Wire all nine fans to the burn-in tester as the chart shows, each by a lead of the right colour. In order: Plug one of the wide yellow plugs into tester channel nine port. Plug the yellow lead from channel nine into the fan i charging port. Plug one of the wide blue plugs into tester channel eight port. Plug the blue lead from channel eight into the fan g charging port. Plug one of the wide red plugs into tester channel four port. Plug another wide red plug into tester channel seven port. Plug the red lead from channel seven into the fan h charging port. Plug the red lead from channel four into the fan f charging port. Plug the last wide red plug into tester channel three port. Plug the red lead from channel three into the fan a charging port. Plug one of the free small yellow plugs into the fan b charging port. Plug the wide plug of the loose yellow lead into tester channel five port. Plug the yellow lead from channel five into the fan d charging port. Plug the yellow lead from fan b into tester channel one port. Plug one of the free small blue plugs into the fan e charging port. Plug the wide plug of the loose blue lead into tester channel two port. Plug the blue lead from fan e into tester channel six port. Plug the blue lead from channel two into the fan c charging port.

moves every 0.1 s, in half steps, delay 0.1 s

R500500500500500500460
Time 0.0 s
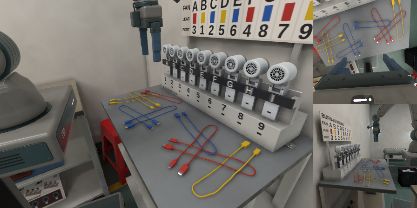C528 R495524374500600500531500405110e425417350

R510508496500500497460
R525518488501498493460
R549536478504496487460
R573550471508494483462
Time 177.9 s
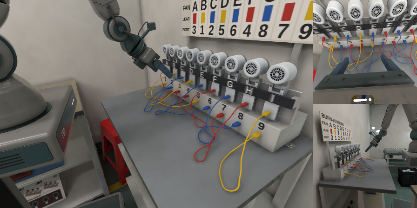C528 R506546403560573532547500412100e436424367

R504498487
hold
hold
hold
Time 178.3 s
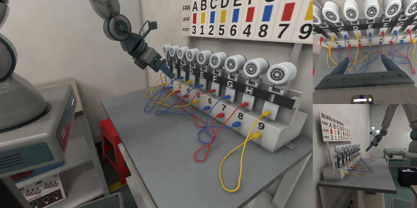C528 R507545400560573532547500412100e437423364

hold
hold
hold
hold
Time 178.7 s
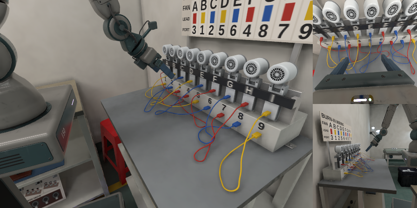C528 R507545400560573532547500412100e437423364

hold
hold
hold
hold
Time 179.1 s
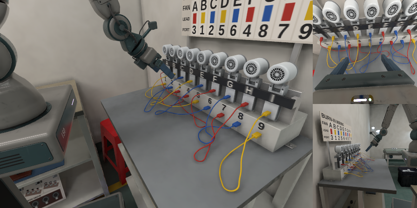C528 R507545400560573532547500412100e437423364

done
